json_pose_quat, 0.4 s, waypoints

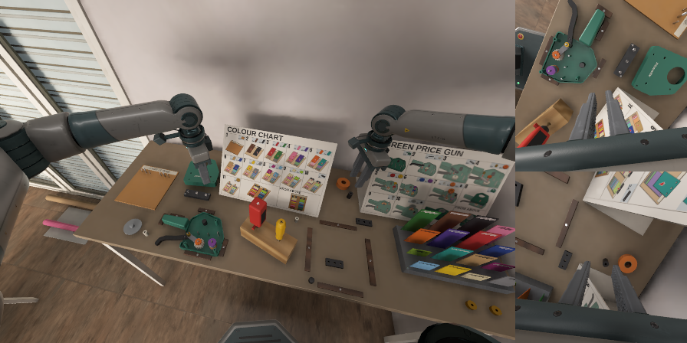R 606 -401 149, 0 0 -100, 100 2 0, 40. L 605 145 200, 0 0 -100, 92 38 0, 18. Base. Camera 135 -6 763, 65 -4 -76, -6 -100 0
{"right": {"position": [0.606, -0.401, 0.149], "rotation": [0.002, 0.698, 0.716, -0.001], "gripper": 0.040}, "left": {"position": [0.605, 0.145, 0.200], "rotation": [0.001, -0.556, -0.831, 0.000], "gripper": 0.018}, "base": [0.000, 0.000, 0.000]}

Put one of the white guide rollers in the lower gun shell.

{"right": {"position": [0.652, -0.410, 0.148], "rotation": [0.013, 0.779, 0.626, -0.015], "gripper": 0.066}, "left": {"position": [0.596, 0.092, 0.220], "rotation": [0.000, -0.555, -0.832, -0.002], "gripper": 0.026}, "base": [0.000, 0.000, 0.001]}
